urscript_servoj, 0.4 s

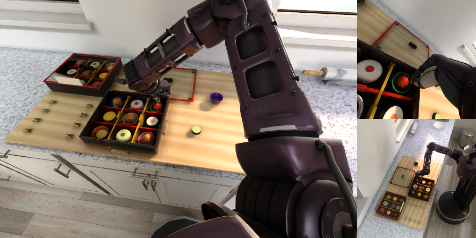R joints 117 30 -139 105 73 -74 132, 525 -205 993, 0 0 -100, 56 -83 0, 0, tips 11 33 104, 16 41 105, 6 37 59, -8 34 52, -17 33 48. Torso joints 706. Base. Camera 116 -41 1420, 53 -32 -79, -52 -85 0
servoj([2.0418, 0.5165, -2.4238, 1.8387, 1.2744, -1.2904, 2.3027])
rq_move(255)
set_thumb([0.011, 0.033, 0.104])
set_index([0.016, 0.041, 0.105])
set_middle([0.006, 0.037, 0.059])
set_ring([-0.008, 0.034, 0.052])
set_little([-0.017, 0.033, 0.048])
set_torso([0.706])
set_base([0.000, 0.000, 0.0000])

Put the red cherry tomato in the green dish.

servoj([2.0344, 0.6238, -2.4576, 1.9263, 1.0806, -1.1773, 2.1694])
rq_move(254)
set_thumb([0.012, 0.036, 0.103])
set_index([0.016, 0.043, 0.105])
set_middle([0.006, 0.037, 0.060])
set_ring([-0.008, 0.035, 0.053])
set_little([-0.018, 0.033, 0.049])
set_base([0.000, 0.000, 0.0001])
